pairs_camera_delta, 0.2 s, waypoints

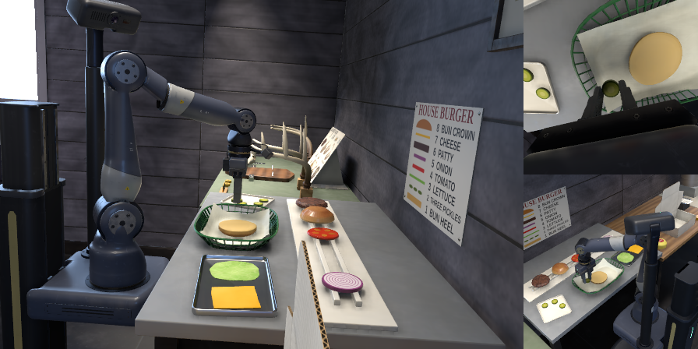R -71 66 1267, -6 98 20, -1 20 -98, 31. Base. Camera 391, 6 -98 -19

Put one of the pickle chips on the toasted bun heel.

position x=-1 y=+12 z=-45 rotation rx=-0.4 ry=+0.0 rz=+0.0 grip=-5 | base forward=+0 left=+0 turn_left=+0.0
